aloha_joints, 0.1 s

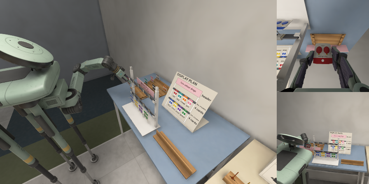R joints -82 105 57 124 88 89 123, 674 121 200, 55 12 -82, -19 98 1, 51. Torso joints 600. Base. Camera 499 -782 747, 22 77 -60, 95 -32 -7
[-1.440, 1.836, 0.997, 2.162, 1.536, 1.560, 2.149, 0.43, 0.600, 0.000, 0.000, 0.000]

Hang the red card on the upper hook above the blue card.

[-1.454, 1.873, 0.900, 2.261, 1.436, 1.603, 2.039, 0.38, 0.600, 0.000, 0.000, 0.000]
